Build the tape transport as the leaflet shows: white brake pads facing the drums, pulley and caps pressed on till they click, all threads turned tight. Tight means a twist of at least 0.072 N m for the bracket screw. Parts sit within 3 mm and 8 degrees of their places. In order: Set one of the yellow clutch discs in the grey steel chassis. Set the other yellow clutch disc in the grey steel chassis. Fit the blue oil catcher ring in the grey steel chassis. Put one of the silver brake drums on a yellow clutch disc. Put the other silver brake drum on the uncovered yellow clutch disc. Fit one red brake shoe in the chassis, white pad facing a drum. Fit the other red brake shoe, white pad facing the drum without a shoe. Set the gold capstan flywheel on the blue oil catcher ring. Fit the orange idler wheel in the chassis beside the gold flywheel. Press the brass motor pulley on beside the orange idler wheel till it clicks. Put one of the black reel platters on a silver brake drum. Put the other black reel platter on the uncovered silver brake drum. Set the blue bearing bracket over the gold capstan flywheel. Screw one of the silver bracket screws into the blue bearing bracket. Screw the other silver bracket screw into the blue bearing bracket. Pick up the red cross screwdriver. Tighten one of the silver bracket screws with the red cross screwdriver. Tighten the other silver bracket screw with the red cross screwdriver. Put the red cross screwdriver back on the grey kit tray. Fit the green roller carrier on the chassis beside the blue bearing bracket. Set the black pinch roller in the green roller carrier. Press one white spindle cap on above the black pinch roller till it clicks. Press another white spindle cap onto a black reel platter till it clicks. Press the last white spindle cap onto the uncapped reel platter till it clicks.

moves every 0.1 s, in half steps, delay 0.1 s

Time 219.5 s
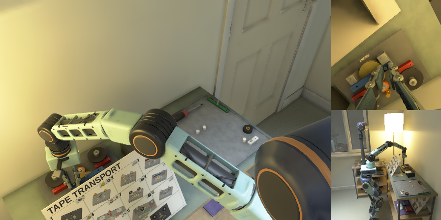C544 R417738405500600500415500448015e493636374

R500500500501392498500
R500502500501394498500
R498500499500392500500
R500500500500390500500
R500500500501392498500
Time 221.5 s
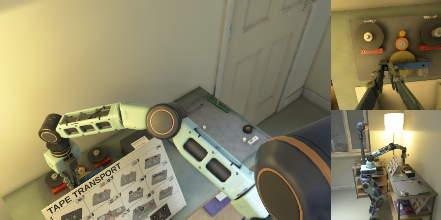C544 R417738405500600500564500577015e500643390

R500500500500502500485
R500500500500508500500
R500500500500546500500
R500500500499586502500
R500500500499604502500
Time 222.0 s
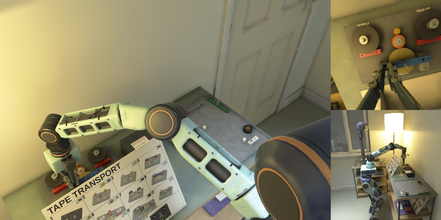C544 R417738405500600500586500552008e500642389

R500500500500610500500
R500498500500610500500e493492486
R500498500500610500500
R500498500498608499500
R498498499500608500500
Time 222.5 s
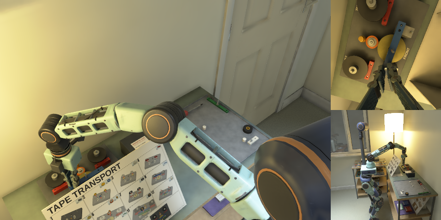C544 R417738405500600500588500452008e498640384

R498498499500608500500
R500498500499608502500
R500498500499608502500
R500498500500606500500
R498498499500608500500
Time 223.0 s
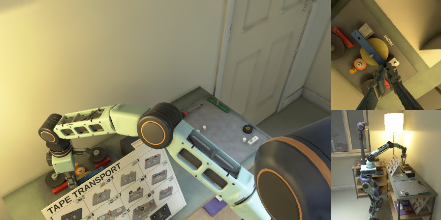C544 R417738405500600500505500400008e496637379

R498498499500610500500
R498498499500608500500
R500498500499608502500
R500498500499608502500
R500498500500608500500
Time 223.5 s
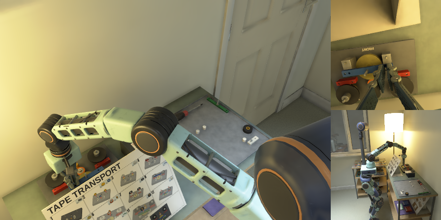C544 R417738405500600500417500445008e493636373

R500498500500608500500
R500498500499608502500
R500498500500608500500
R500498500500608500500
R500498500500608500500
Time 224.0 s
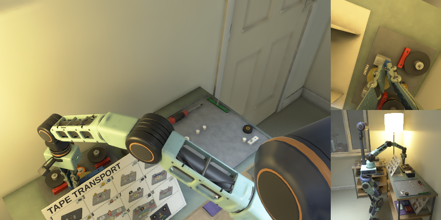C544 R417738405500600500410500543008e490636367

R500498500500608500500
R500498500502608501500
R500498500502608501500
R500498500500608500500
R500498500500600500510
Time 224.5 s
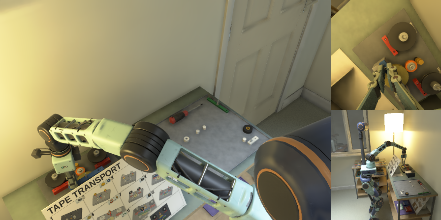C544 R418738405500600500490501599008e487637362

R500498500502562501507
R502500501502522501500
R502502501
R500502500500492500500
R500500500500454500500e508494517
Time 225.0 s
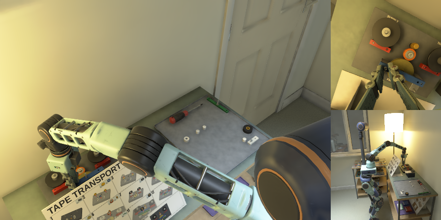C544 R417738405500600500516500599015e487637360

R500500500500414500500
R500500500500396500500
R498500499501392498500
R500500500501390498500
R500502500500390500500
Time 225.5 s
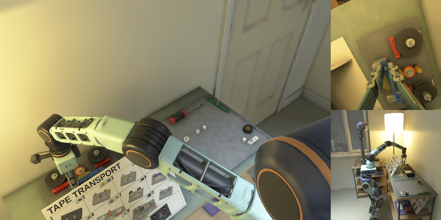C544 R417738405500600500430500572015e490636366

R500500500500390500500
R500500500501392498500
R500502500501392498500
R502502501500392500500
R501500498500392500500
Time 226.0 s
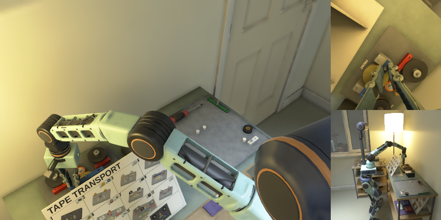C544 R417738405500600500403500477015e492636371

R500500500500392500500
R500500500501390498500
R500500500501392498500
R498500499500392500500
R500500500500390500500
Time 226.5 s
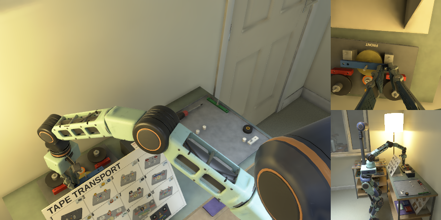C544 R417738405500600500470500405015e495636377

R500500500500392500500
R500500500501392498500
R500500500501392498500
R500500500500390500500
R500502500500390500500
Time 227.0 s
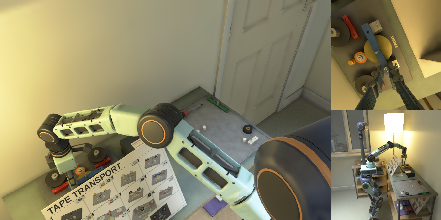C544 R417738405500600500567500425015e497638382

R502502501500394500500
R500500500500394500500
R501500503500392500500e510514522
R500500500500392500500
R500500500502392501500
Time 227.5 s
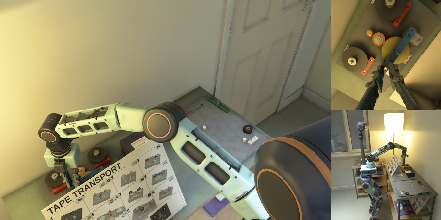C544 R417738405500600499598500518015e499641387

R500500500503392499500
R500500500501400498500
R500502500500438500500
R502500501500478500500
hold
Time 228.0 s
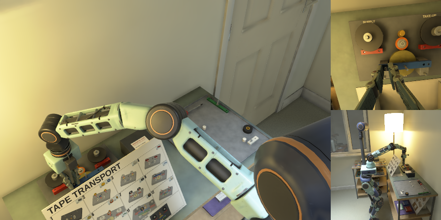C544 R418738405500600500564500577015e501643390

R498500499
R498500499500502500485
hold
hold
hold
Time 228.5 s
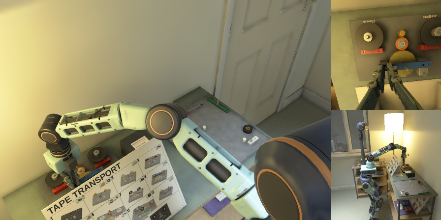C544 R417738405500600500565500576009e500643390

hold
hold
R500500500499508502500
R500500500499546502500
R500500500500586500500
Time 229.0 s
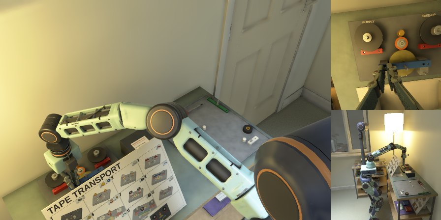C544 R417738405500600500575500566008e500642389

R500500500500604500500
R500500500500608500500e494492489
R500500500500608500500
R500500500499608502500
R498500499499608502500
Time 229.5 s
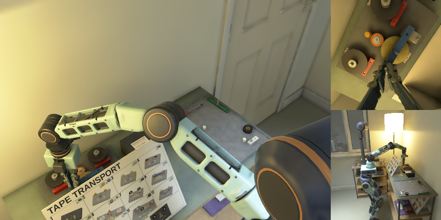C544 R417738405500600500596500471008e499640385

R498500499498608499500
R498500499500608500500
R498500499500608500500
R498500499499608502500
R498500499499610502500
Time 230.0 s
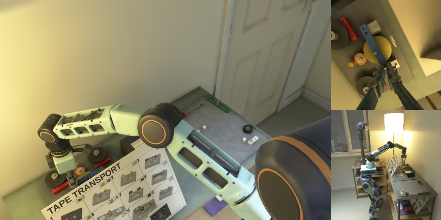C544 R417738405500600500526500403008e496638380

R498500499500610500500
R498500499500608500500
R498500499499608502500
R498500499499608502500
R498500499500608500500
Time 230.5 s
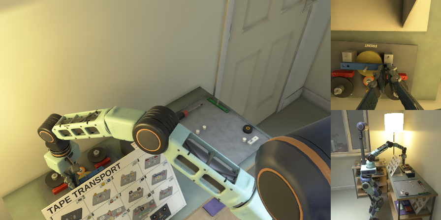C544 R417738405500600500430500429008e494636374

R498500499500608500500
R500500500499608502500
R500500500499608502500
R500500500500608500500
R500500500500608500500
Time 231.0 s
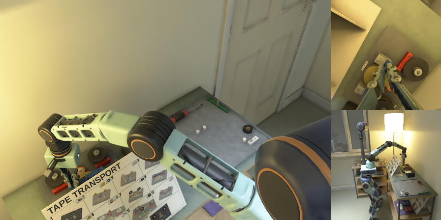C544 R417738405500600500403500523008e491636369

R500500500500610500500
R500500500500608500500
R500500500500608500500
R500500500500608500500
R500500500500610500500
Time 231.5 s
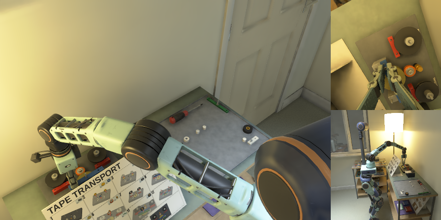C544 R418738405500600500469500595008e488637363

R500500500500600500510
R500500500500564500507
hold
hold
R500502500500492500500
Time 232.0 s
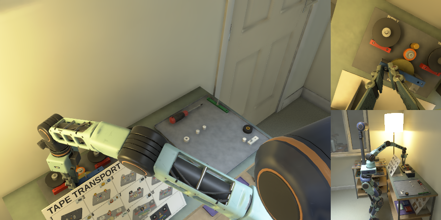C544 R417738405500600500518500598015e487638360

R500502500500454500500e507496514
R500502500500414500500
R500502500500396500500
R498502499500390500500
R500502500500390500500
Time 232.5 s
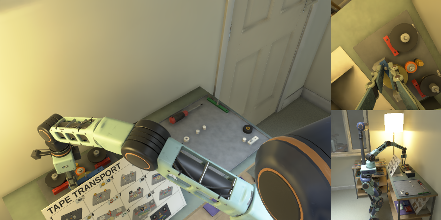C544 R417738405500600500446500584015e489636365

R500502500501392498500
R499502502502392501500
R499502502500390500500
R502502501500390500500
R500502500500392500500
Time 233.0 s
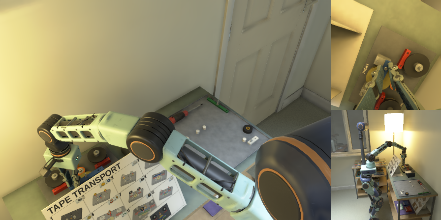C544 R417738405500600500400500496015e492636370

R500502500501394498500
R499502502501392498500
R500502500500390500500
R500502500500392500500
R500502500501390498500
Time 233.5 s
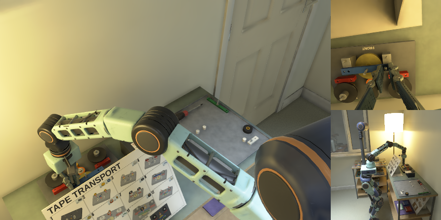C544 R417738405500600500450500413015e494636376

R498502499500390500500
R500502500500392500500
R502502501500392500500
R500502500501392498500e512512526
R500502500501392498500
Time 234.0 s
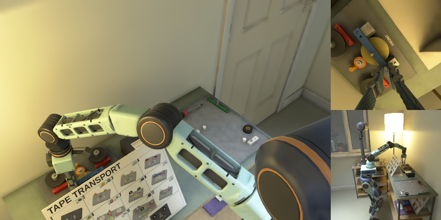C544 R417738405500600500550500413015e497638382

R499502502500394500500
R501502503500392500500
R502502501500390500500
R500502500500392500500
R499502502502392501500
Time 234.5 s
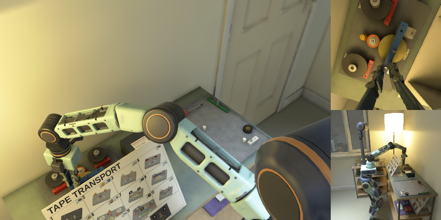C544 R417738405500600500600500497015e499641387

R499502502502392501500
R502502501500390500500
R500502500500398500500
R499502502500436500500
hold
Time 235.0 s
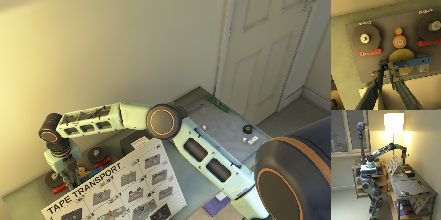C544 R418738405500600499565500576015e501644390

hold
hold
R500502500500500500485
hold
hold
R500500500
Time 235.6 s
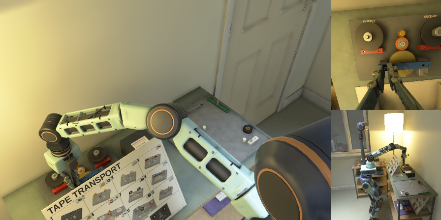C544 R417738405500600500564500577009e501644390

hold
hold
R500500500502524501500
R500500500502568501500
R500500500500598500500
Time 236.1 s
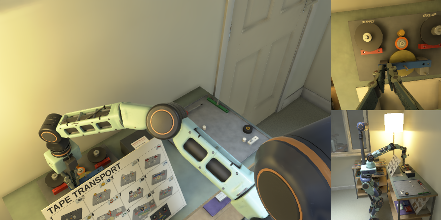C544 R417738405500600500574500567008e500642389

R500500500499610502500
R500500500500608500500
R498500499500608500500
R498500499500608500500e495494487
R500500500499608502500
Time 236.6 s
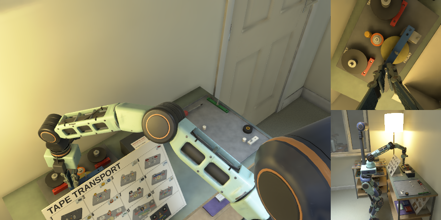C544 R417738405500600500596500472008e498640385

R500500500499608502500
R500500500500608500500
R498500499500610500500
R498500499500608500500
R500500500500608500500
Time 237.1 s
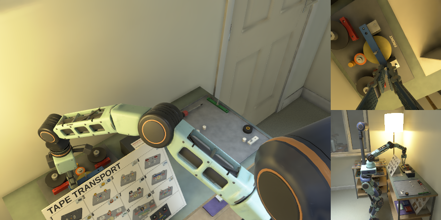C544 R417738405500600500525500403008e496638380

R500500500500608500500
R500500500500608500500
R498500499502610501500
R498500499502610501500
R500500500501610503500
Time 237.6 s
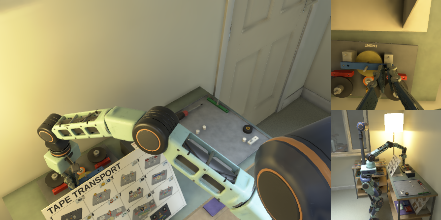C544 R417738405500600500430500428008e493637374

R500500500502608501500
R500500500500608500500
R500500500499610502500
R500500500499608502500
R498500499500608500500
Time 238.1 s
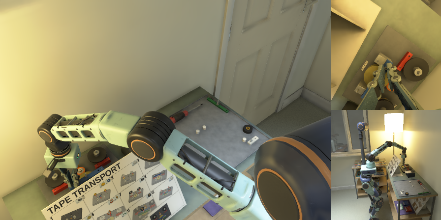C544 R418738405500600500403500523008e491636368

R498500499500608500500
R500500500500608500500
R500500500500608500500
R500500500500608500500
R500500500500608500500
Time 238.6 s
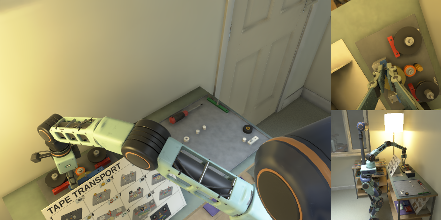C544 R418738405500600500469500595008e488637363

R500500500500584500510
R500500500502542501507
hold
hold
hold
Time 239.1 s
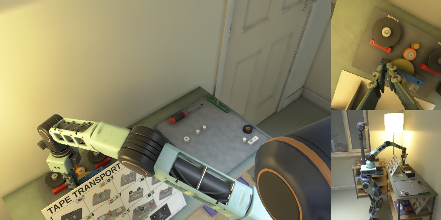C544 R418738405500600500518500598008e487637360

hold
hold
hold
R500502500500476500500
R500502500500432500500
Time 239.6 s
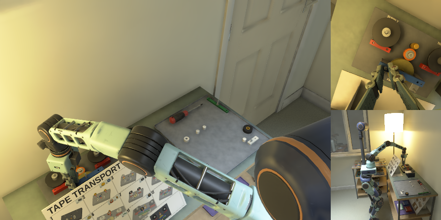C544 R417738405500600500510500599015e487637361

R500502500500402500500
R500502500501392498500
R500502500501392498500
R499502502500390500500e513498530
R501502503500392500500
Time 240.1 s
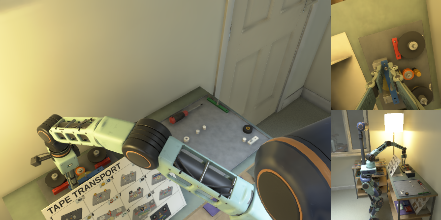C544 R417738405500600500423500563015e490636366

R501502503501392498500
R500502500501392498500
R498502499500392500500
R501502498500392500500
R500502500500392500500
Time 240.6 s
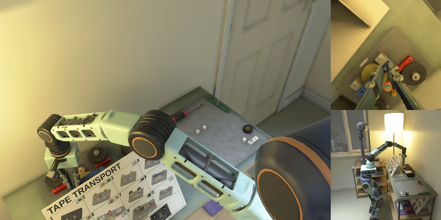C544 R417738405500600500405500467015e493636372

R499502502501390498500
R499502502501392498500
R500502500500392500500
R500502500500392500500
R500502500501392498500
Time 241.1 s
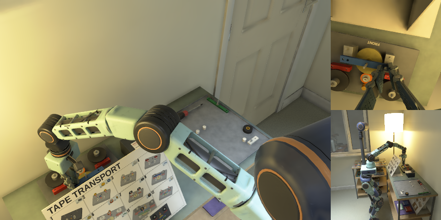C544 R417738405500600500480500402015e495637378

R498502499501392498500
R500502500500390500500
R502502501500392500500
R502502501501394498500
R502502501501392498500
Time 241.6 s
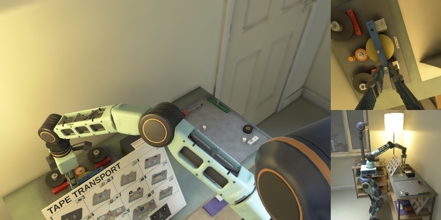C544 R417738405500600500573500432015e497639383

R500502500500392500500
R500502500500392500500e511512523
R500502500500392500500
R501502503500392500500
R499502502500392500500
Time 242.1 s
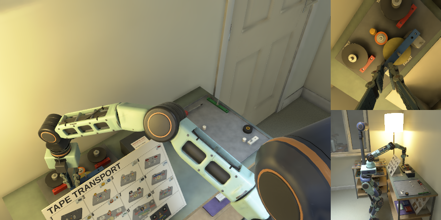C544 R418738405500600500596500528015e500642388

R500502500502392501500
R500502500502416501500
R499502502500460500500
R497502501500490500500
hold
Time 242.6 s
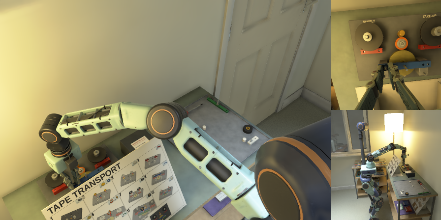C544 R418738405500600500564500577015e501644390

hold
R500502500500500500485
hold
hold
R500500500500502500500
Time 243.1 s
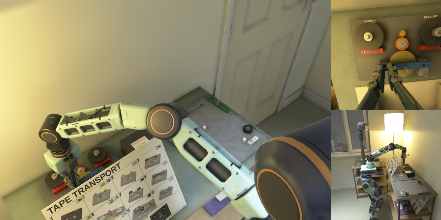C544 R417738405500600500564500577008e501643390

hold
hold
R500500500500524500500
R500500500500568500500
R500500500500598500500
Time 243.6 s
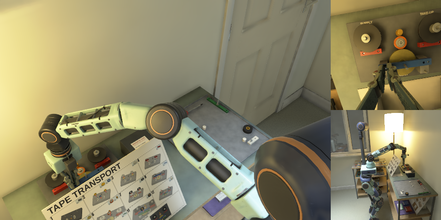C544 R417738405500600500581500559008e500643389

R500500500499608502500
R500500500499608502500
R498500499500608500500e492494488
R498500499500608500500
R498500499500608500500
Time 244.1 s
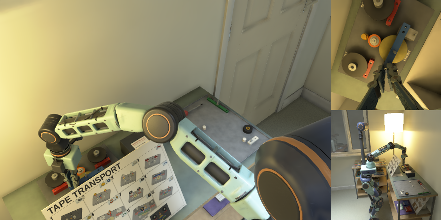C544 R417738405500600500593500462008e498640385

R498500499499610502500
R500500500499608502500
R498500499500606500500
R498500499500608500500
R498500499500610500500
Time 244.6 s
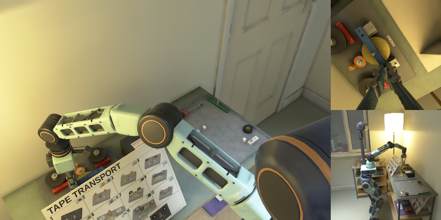C544 R417738405500600500515500401008e496638380

R498500499500608500500
R498500499500606500500
R500500500502608501500
R500500500502610501500
R500500500500610500500
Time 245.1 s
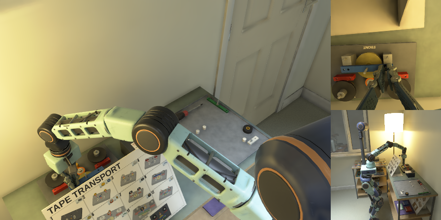C544 R417738405500600500423500436008e493636374

R500500500499608502500
R500500500500608500500
R500500500500606500500
R500500500500608500500
R500500500500608500500
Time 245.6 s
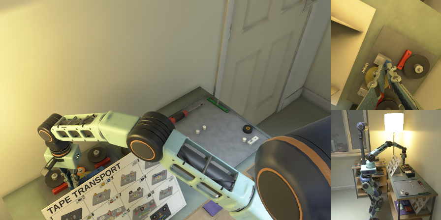C544 R417738405500600500406500533008e491636369

R500500500500608500500
R500500500502610501500
R500500500502610501500
R500500500500608500500
R500500500500608500500
